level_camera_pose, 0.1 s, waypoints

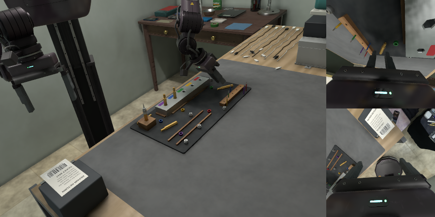R -348 318 594, 12 99 -13, -98 10 -15, 110. L 166 489 927, 59 81 2, -37 24 90, 24. Base. Camera 539, -7 54 84, 99 13 0
R413580398512599487402510485110 L542622482559581502463524590024 B500500500

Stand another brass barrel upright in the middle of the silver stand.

R413580398510599488402509484110 L544623482561579509470512594024
